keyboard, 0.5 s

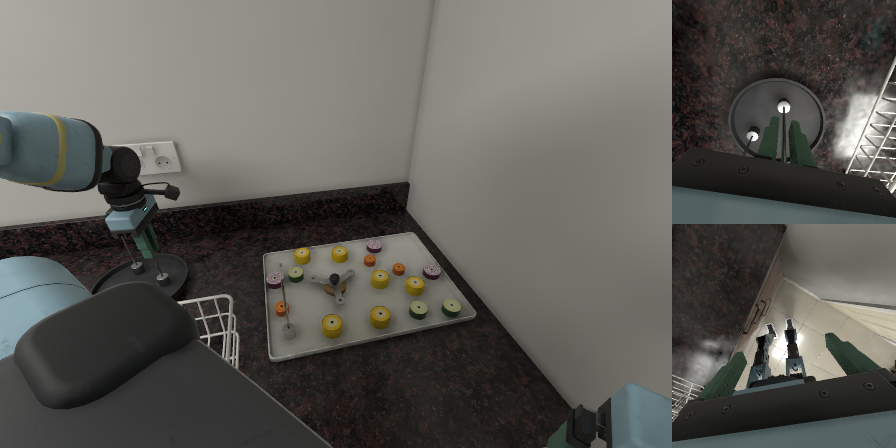R 246 334 70, 3 100 3, 82 0 -57, 110. L -424 433 535, 1 100 0, 11 0 -99, 15. Base. Head 35 34. Camera 554, 0 56 83, 100 0 0

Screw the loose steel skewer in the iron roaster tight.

L> d1 f1 q47
